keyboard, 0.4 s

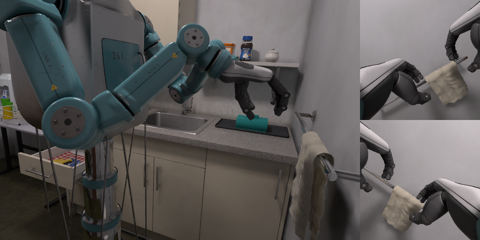R 197 95 496, 41 90 12, 88 -36 -30, 42, tips 15 19 124, 21 76 125, 4 75 125. L 237 94 616, 27 90 -35, -88 38 29, 42, tips 15 -19 124, 21 -75 125, 4 -75 125. Base. Camera 706, 1 25 97, 100 -5 0

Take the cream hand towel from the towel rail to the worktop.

R> x1 B 29 -1 -3.2
